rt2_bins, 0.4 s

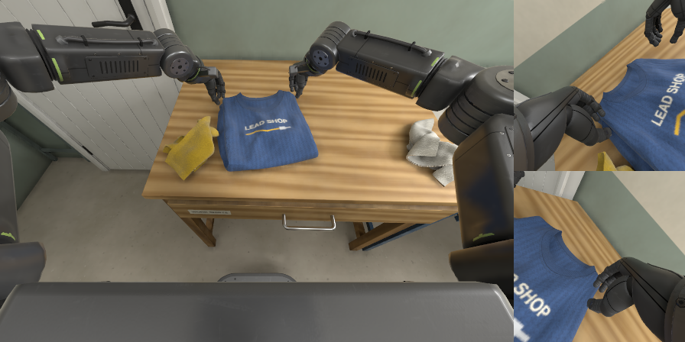R 673 -123 245, 0 0 -100, 97 26 0, 20, tips 13 23 104, 18 56 105, 3 55 105, -11 56 102, -23 57 92. L 636 113 249, -4 -17 -98, -97 24 0, 20, tips 12 -23 104, 17 -56 105, 3 -56 105, -10 -56 102, -23 -57 92. Base. Head 0 57. Camera 127 -1 638, 54 0 -84, 0 -100 0

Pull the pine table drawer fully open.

0 128 128 128 128 128 128 191 128 128 128 128 128 128 128 128 128 128 128 128 128 128 128 128 128 128 128 128 128 192 128 128 128 128 128 128 128 128 128 128 128 128 128 128 128 38 149 125 128 128
